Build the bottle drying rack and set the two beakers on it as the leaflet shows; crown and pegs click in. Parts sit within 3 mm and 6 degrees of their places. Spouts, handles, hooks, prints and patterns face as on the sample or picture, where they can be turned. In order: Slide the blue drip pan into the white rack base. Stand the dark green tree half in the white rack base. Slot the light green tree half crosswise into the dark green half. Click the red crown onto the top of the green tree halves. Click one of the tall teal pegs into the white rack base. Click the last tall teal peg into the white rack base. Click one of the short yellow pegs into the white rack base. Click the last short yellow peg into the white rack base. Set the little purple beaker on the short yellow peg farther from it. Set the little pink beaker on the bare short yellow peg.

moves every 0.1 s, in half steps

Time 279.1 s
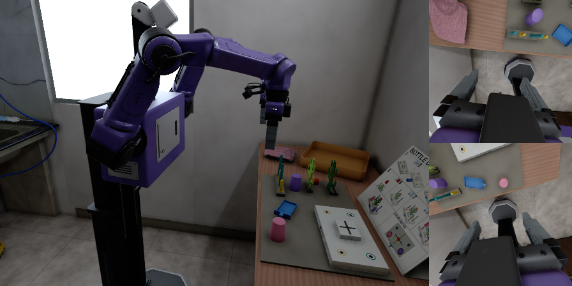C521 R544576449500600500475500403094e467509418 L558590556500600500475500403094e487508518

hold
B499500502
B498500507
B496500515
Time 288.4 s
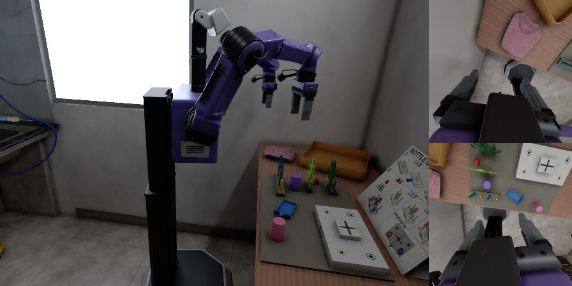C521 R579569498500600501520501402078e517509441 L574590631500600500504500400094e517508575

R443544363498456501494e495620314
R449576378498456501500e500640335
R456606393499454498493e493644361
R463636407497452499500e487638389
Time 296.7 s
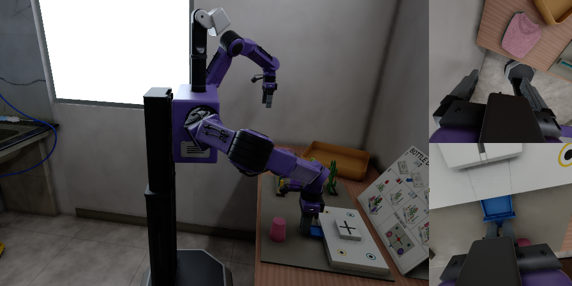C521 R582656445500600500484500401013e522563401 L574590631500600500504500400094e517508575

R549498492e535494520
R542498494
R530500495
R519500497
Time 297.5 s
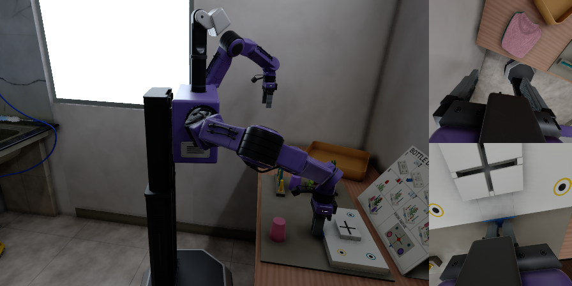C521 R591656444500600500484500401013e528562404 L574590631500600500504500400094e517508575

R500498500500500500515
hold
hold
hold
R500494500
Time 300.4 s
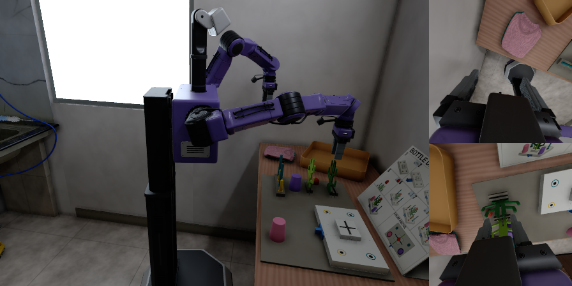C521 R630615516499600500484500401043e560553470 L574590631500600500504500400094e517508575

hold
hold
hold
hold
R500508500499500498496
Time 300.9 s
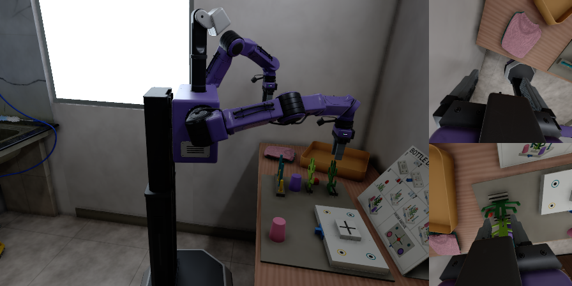C521 R630616516500600500484500401043e560553470 L574590631500600500504500400094e517508575

R500518500499500498495
R500532500
R500540500
R500538500
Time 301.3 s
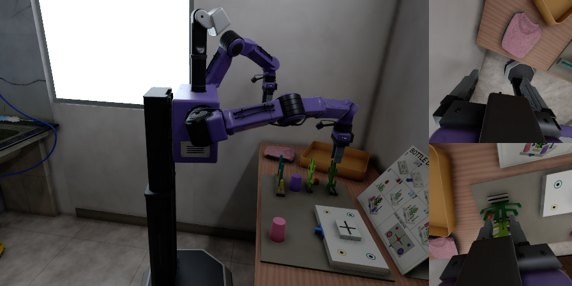C521 R630620516500600500484500401038e561554470 L574590631500600500504500400094e517508575

R500530500
hold
hold
hold
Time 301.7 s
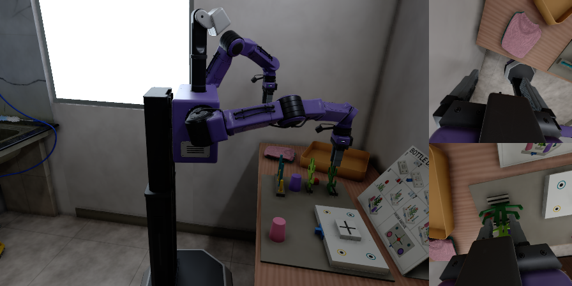C521 R630623516500600500484500401038e561556470 L574590631500600500504500400094e517508575

hold
R500500500500500500475
hold
hold
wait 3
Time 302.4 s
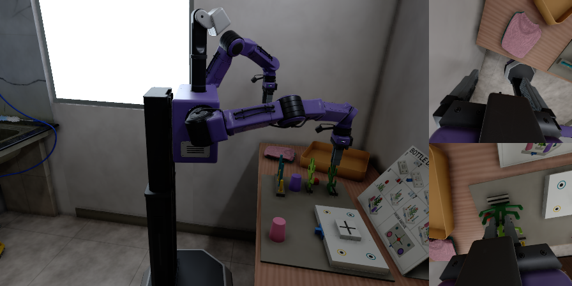C521 R630623516500600500484500401019e561556470 L574590631500600500504500400094e517508575

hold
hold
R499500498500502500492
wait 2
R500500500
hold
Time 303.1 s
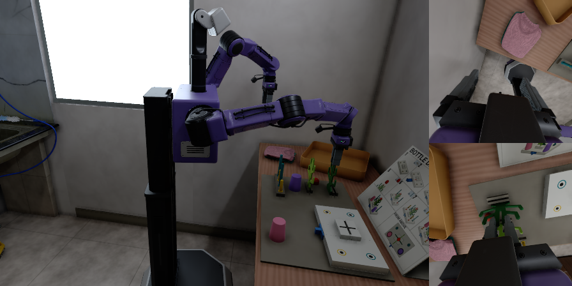C521 R630623516500600500483500401019e561556470 L574590631500600500504500400094e517508575

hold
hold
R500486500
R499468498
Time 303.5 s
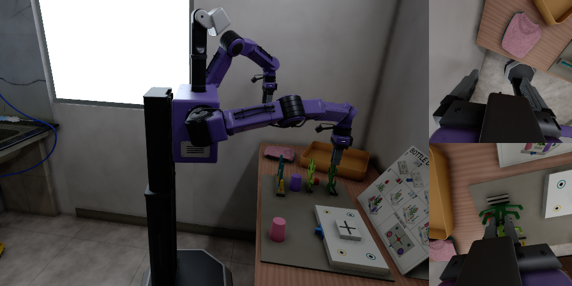C521 R630623516500600500483500401019e561556470 L574590631500600500504500400094e517508575

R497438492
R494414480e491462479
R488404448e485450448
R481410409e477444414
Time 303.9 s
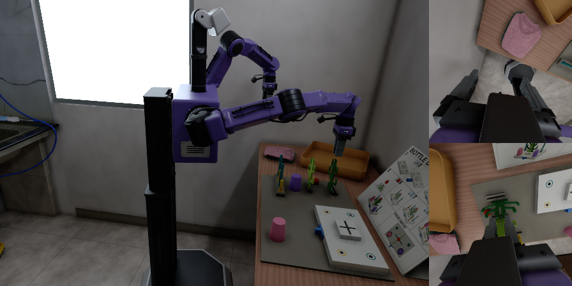C521 R629610512501600500483500401013e559550467 L574590631500600500504500400094e517508575

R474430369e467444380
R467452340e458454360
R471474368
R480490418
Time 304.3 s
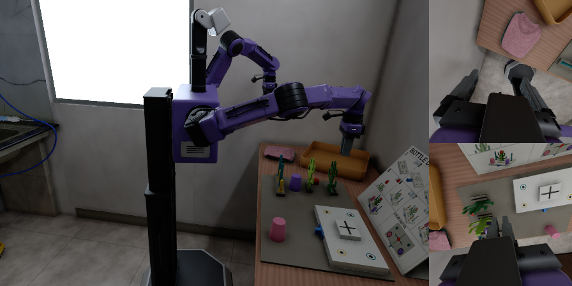C521 R625602490501600500483500401011e554542448 L574590630500600500504500400094e517508575

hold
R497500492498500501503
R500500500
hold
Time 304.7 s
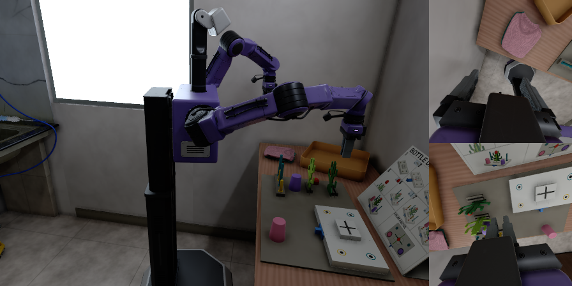C521 R625602488501600500483500401014e553541444 L574590631500600500504500400094e517508575

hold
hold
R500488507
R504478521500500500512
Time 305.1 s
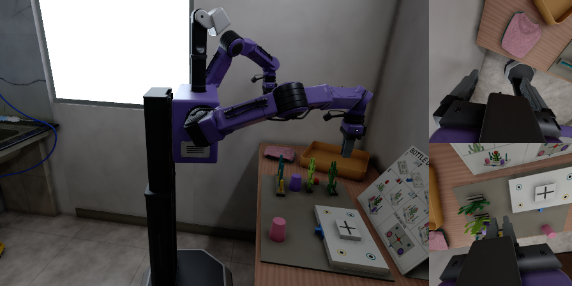C521 R625602488501600500483500401014e553541444 L574590631500600500504500400094e517508575

R511470553
R516472583500500500515
R519486602
R520506607500500500505
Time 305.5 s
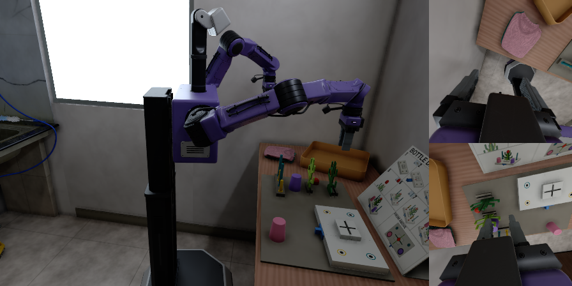C521 R627598500500600499483500401042e555541454 L574590631500600500504500400094e517508575

R518534593e524538580
R514558577
R511578553503500501500
R507586533
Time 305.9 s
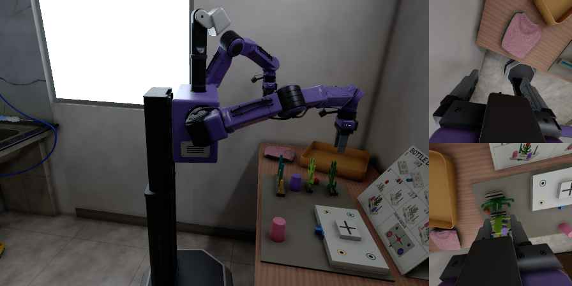C521 R629607512500600500483500401042e558547466 L574590631500600500504500400094e517508575

R503574519
R501554509
R501532504
hold
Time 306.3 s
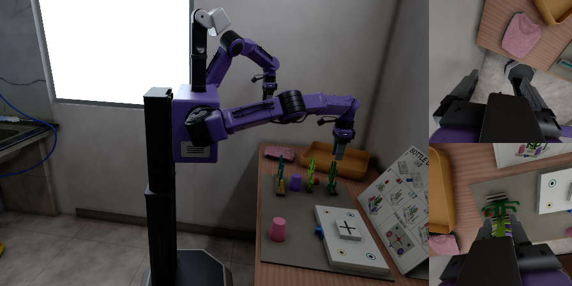C521 R630615514500600500483500401042e560551468 L574590631500600500504500400094e517508575

hold
hold
hold
R500508500500498500497
R500516500500498500496
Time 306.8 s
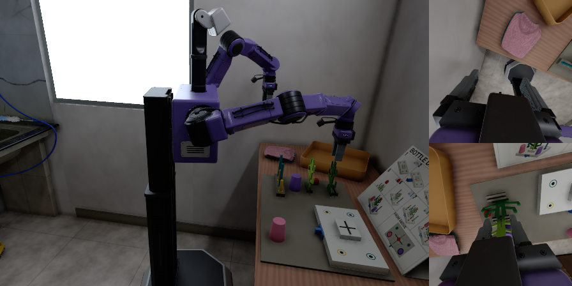C521 R630616514500600500483500401040e560552468 L574590631500600500504500400094e517508575

R500530500
R500538500
R500538500
R499530498
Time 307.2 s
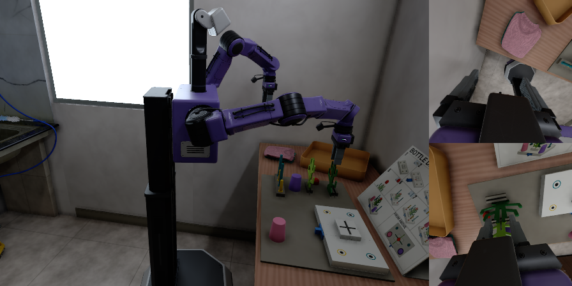C521 R630621514500600500484500401038e560554468 L574590631500600500504500400094e517508575

R500518500
hold
hold
R500500500
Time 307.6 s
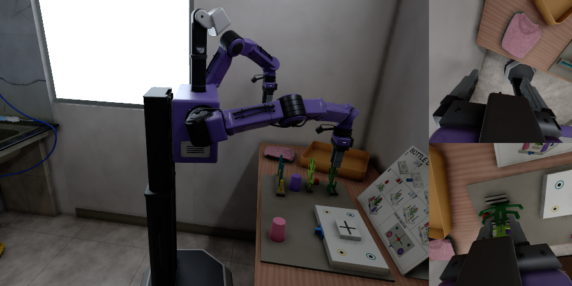C521 R630623514500600500484500401038e561554468 L574590631500600500504500400094e517508575

R500500500499500498473
hold
hold
hold
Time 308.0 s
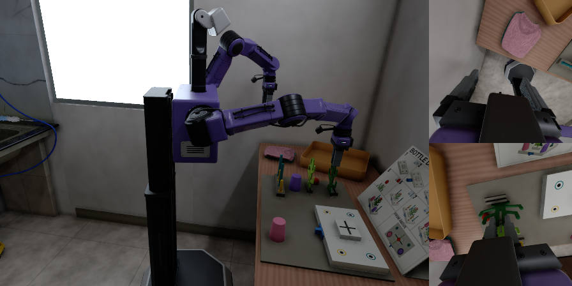C521 R630623514501600500484500401019e561554468 L574590631500600500504500400094e517508575

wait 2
R500492500
R500482500
R500468500e499492498
R500460500e499492498
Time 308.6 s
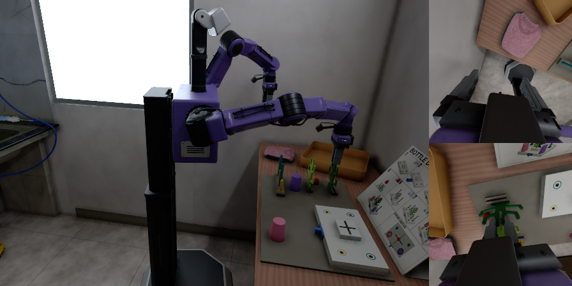C521 R630620514501600500484500401019e560553468 L574590631500600500504500400094e517508575

R499462498
R499472498
R500482500
hold
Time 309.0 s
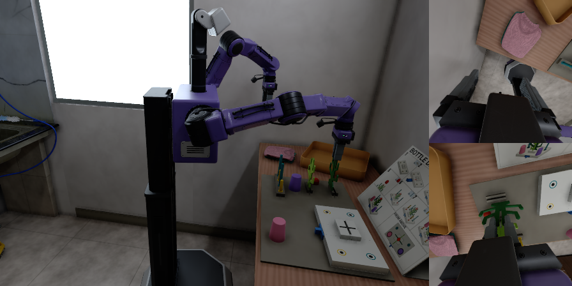C521 R630616514501600500484500401019e560552467 L574590631500600500504500400094e517508575

R500496500
hold
hold
R500486500
R499470498
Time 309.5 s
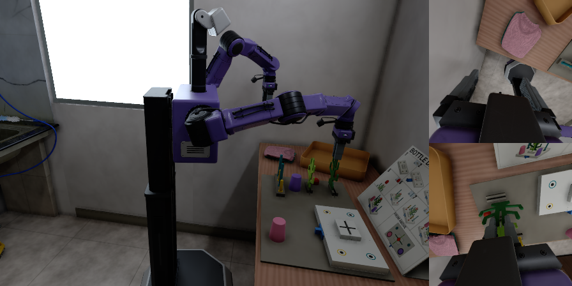C521 R630615514501600500484500401019e560552467 L574590631500600500504500400094e517508575

R497448492
R494434480
R488434446
R480444408e479458413
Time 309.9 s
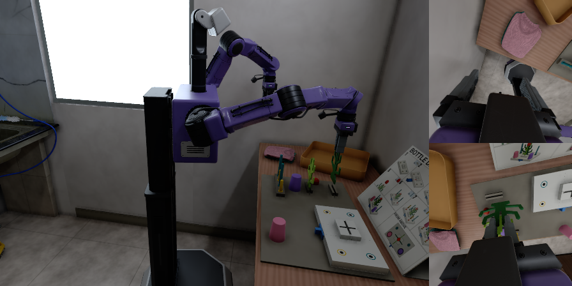C521 R629606509501600500484500401019e558547465 L574590631500600500504500400094e517508575

R473462364e471460378
R466478338e460470359
R462490322499500503500e449480356
R460498318e442492361
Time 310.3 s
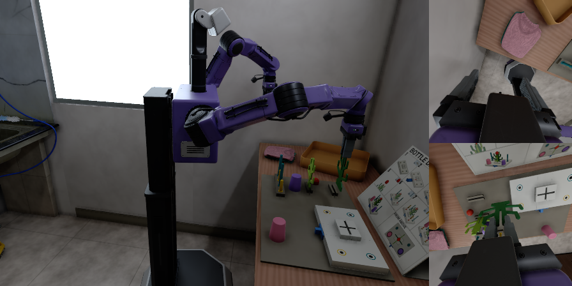C521 R624602484501600500484500401019e553541445 L574590630500600500504500400094e517508575

R459500317e436502370
R460502318e433510379
R461506327e433518393
R465514341e438524409
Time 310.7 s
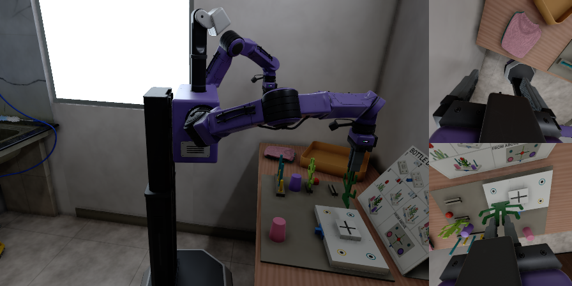C521 R618602457500600500484500401019e543542425 L574590631500600500504500400094e517508575

R471528368
R479536399
R486540435
R491536465
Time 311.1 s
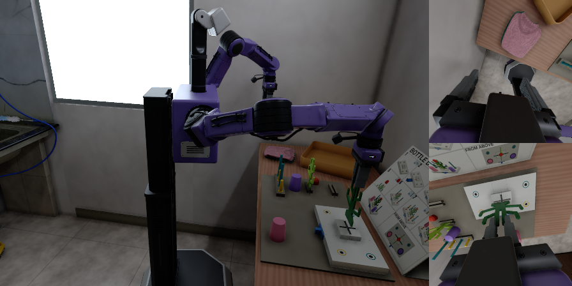C521 R615607441500600500484500401019e536546415 L574590630500600500504500400094e517508575

hold
hold
R499504498
hold
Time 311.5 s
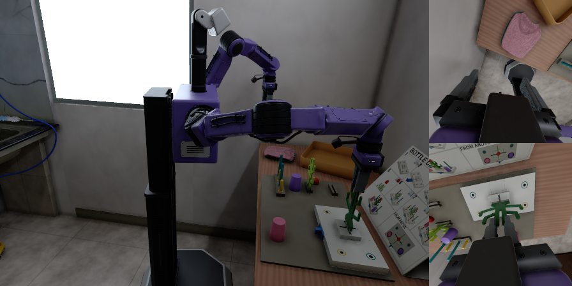C521 R615610440500600500484500401019e535547414 L574590631500600500504500400094e517508575

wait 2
R500500500
R500504500
R500508500
R500512500
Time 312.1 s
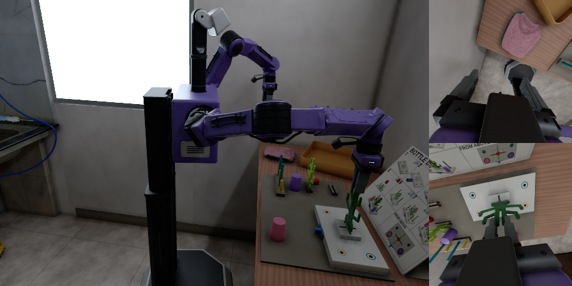C521 R615611440500600500484499401019e535548414 L574590631500600500504500400094e517508575

R500512500
R500510500
R498508501
R498508501
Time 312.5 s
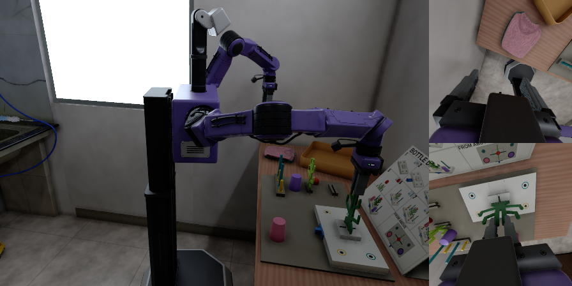C521 R615612440500600500484500401019e535548414 L574590631500600500504500400094e517508575

R498510501
R500512500
R500514500
R500516500
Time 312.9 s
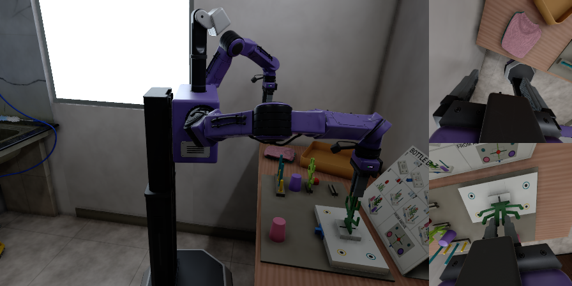C521 R615614440500600500484500401019e536549414 L574590631500600500504500400094e517508575

R500514500
R500514500
R500512500
hold
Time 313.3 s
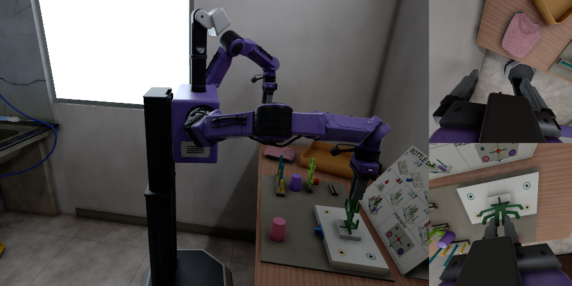C521 R615616440500600500484500401019e536549414 L574590631500600500504500400094e517508575

hold
hold
hold
R500500500500500500517
hold
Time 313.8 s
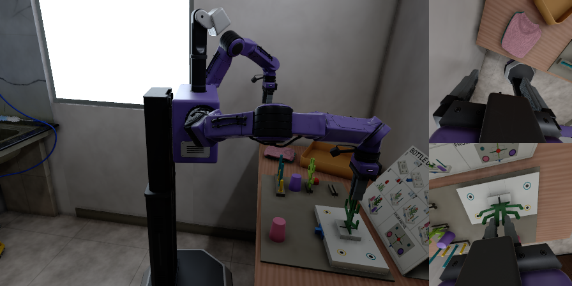C521 R615617440500600500484500401027e536549414 L574590631500600500504500400094e517508575

hold
hold
R500498500
R500486500
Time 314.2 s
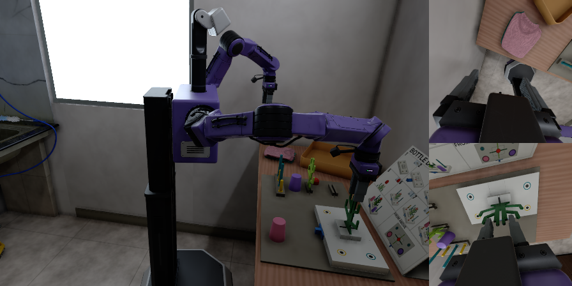C521 R615617440500600500484500401036e536549414 L574590631500600500504500400094e517508575

R499472503
R499452513e497488502
R496436531
R495438573
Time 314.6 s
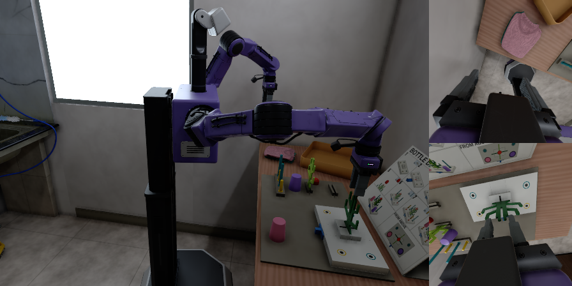C521 R615611441500600500484500401036e536548414 L574590631500600500504500400094e517508575

R492450615500500500503
R489470655e536464558
R487486678e542466571
R487494688e550472584
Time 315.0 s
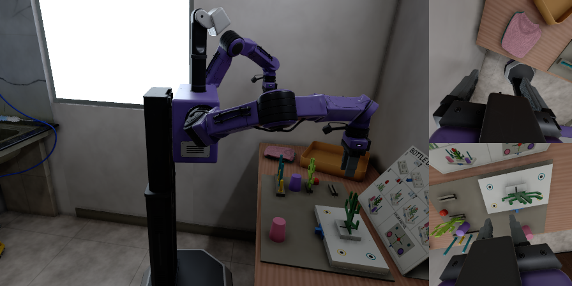C521 R613604462500600499484500401039e540542422 L574590631500600500504500400094e517508575

R484498692501500502503e552472598
R484500695e551478607
R486504693e549484619
R486512686e544494619
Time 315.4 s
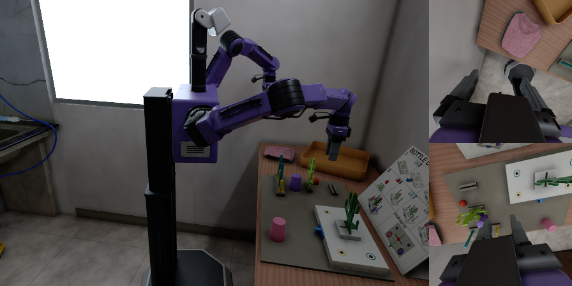C521 R611604492499600499484499401042e548538439 L574590631500600500504500400094e517508575

R487524671e541504617
R489540641e533514598
R492554605e526522576
R495554565e519524547
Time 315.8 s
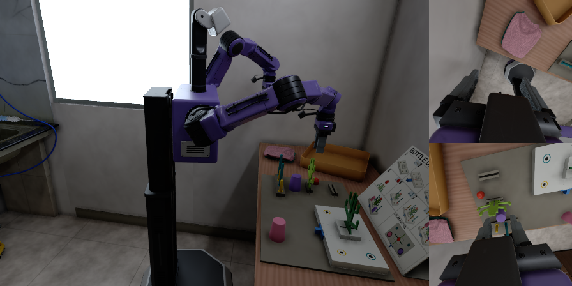C521 R609609516499600499484499401042e554539455 L574590631500600500504500400094e517508575

R498546533
R500528512
hold
R500506500
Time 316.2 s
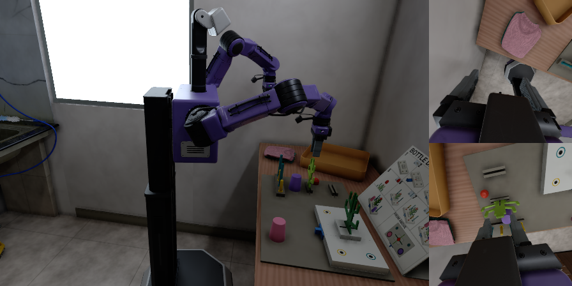C521 R609615520499600500484500401042e556541459 L574590631500600500504500400094e517508575

R500502500
hold
hold
hold
R500508500500500500497
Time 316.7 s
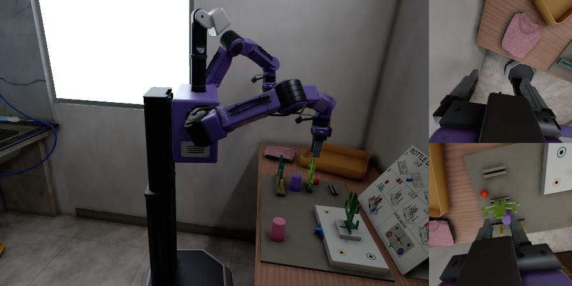C521 R609616520499600500484500401042e556542459 L574590631500600500504500400094e517508575

R500516500
R500532500
R500540500
R500538500
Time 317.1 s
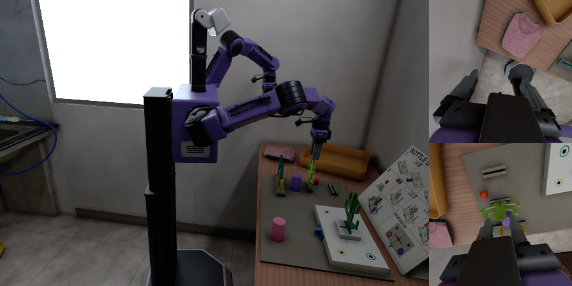C521 R609619520499600500484500401039e557543459 L574590631500600500504500400094e517508575

R498530501
hold
hold
hold
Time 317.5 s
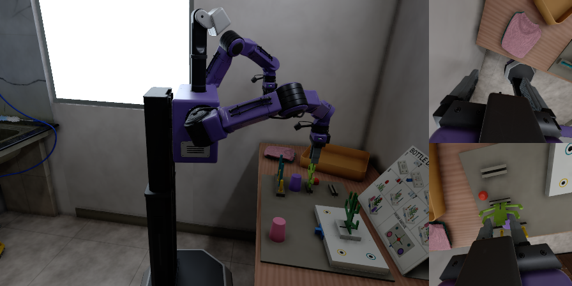C521 R609623521499600500484500401039e557544459 L574590631500600500504500400094e517508575

R500502500
R500502500500500500472
hold
hold
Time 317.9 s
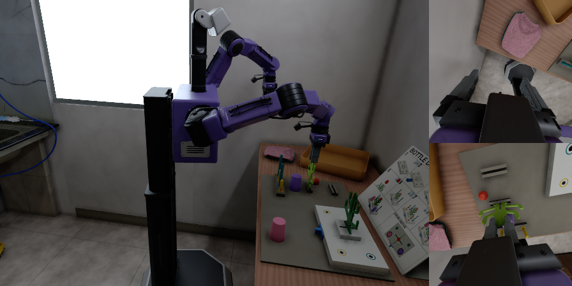C521 R609623521499600500484500401019e557544459 L574590631500600500504500400094e517508575

hold
hold
hold
R500486500
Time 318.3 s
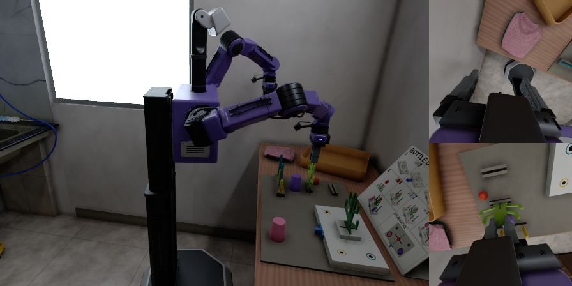C521 R609623521499600500484500401019e557544459 L574590631500600500504500400094e517508575

R500468500e495490496
R501432497500498500500e488478489
R501400494502494499500e483464489
R501364487500480500500e476456485
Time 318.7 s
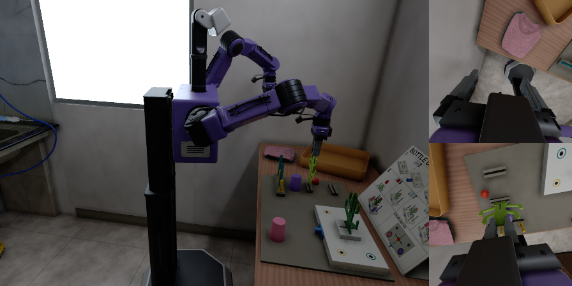C521 R609613520500600500486500401019e556541458 L574590631500600500504500400094e517508575

R501342476500464500500e472450483
R501332458500446500500e471456474
R503336438500430500500e473464465
R506354415500420500500e474476453
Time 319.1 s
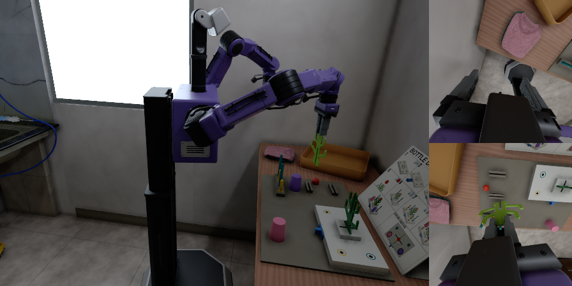C521 R610587514500600500515500401019e551534454 L574590631500600500504500400094e517508575

R508374392498414501500e476486442
R509402365498410501500e477500424
R511426345498408501500e476512413
R511454328498404501500e477528403
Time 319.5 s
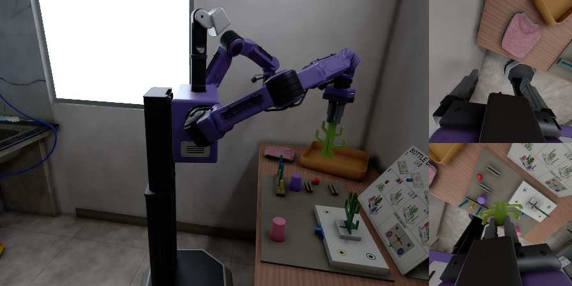C521 R611571493500600500559500419019e548533443 L574590631500600500504500400094e517508575

R512474318498402501500e476540401
R512490310498402501500e475548404
R514498309497406499500e474552412
R512506318497420499500e474550424
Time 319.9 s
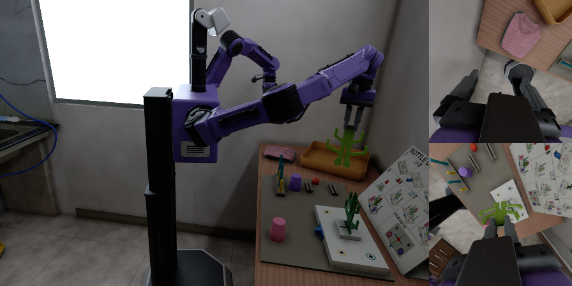C521 R613569464500600500591500459019e544540428 L574590631500600500504500400094e517508575

R512514332497436499500e476546437
R509526360498458501500e479544449
R506538393498474501500
R504540433500486500500
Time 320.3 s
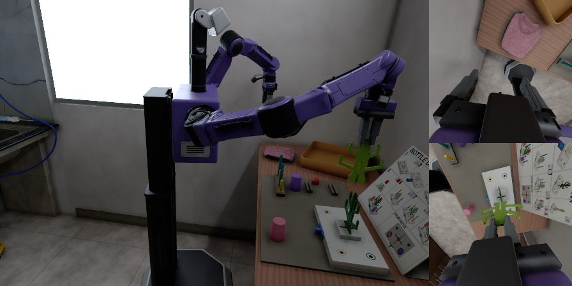C521 R615573443500600500598500482019e540547419 L574590630500600500504500400094e517508575

R502536463
R501524483
hold
hold
